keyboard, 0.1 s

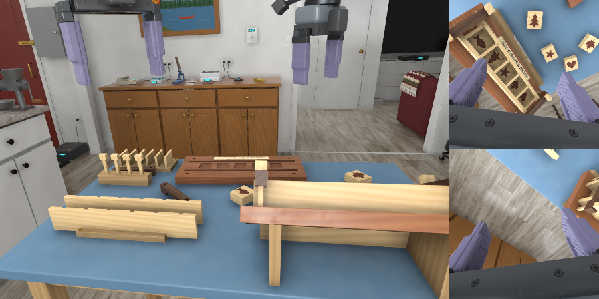R -144 37 404, 0 100 0, 77 0 63, 94. L 181 78 579, 0 100 0, 77 0 63, 94. Base. Camera 1263, -2 37 93, 100 5 0

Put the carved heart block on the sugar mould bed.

B 10 1 -2.4
